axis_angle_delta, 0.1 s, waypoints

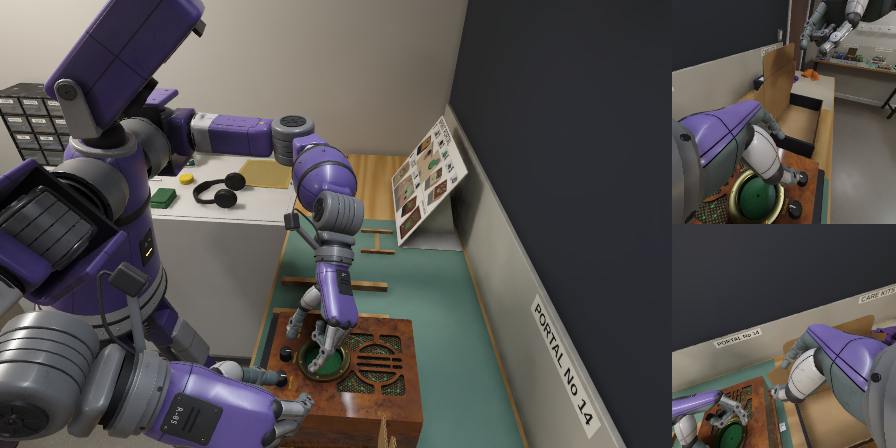R 420 -390 1254, 35 62 -71, 87 -50 -1, 17, tips 15 24 125, 15 69 126, 6 44 74, -10 40 66. L 415 -243 1127, -48 -35 -81, -60 80 0, 36, tips 15 -12 124, 15 -82 126, 6 -44 74, -10 -41 66. Base. Camera 483 -619 1641, -5 81 -58, 100 7 2

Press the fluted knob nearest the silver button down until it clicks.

right position: 0.0 -0.1 0.0; rotation: -0.81 -0.33 0.49 0.6; gripper: 1.7; thumb: 0.0 0.0 0.0; index: 0.0 0.0 0.0; ring: 0.0 0.0 0.0
left position: 2.0 0.2 2.2; rotation: -0.02 -0.03 -1.00 7.3; gripper: 3.7; thumb: 0.0 -0.1 0.0; index: 0.0 0.0 0.0; middle: 0.0 0.0 0.0; ring: 0.0 0.1 -0.1
base: 0.0 -0.1 0.0
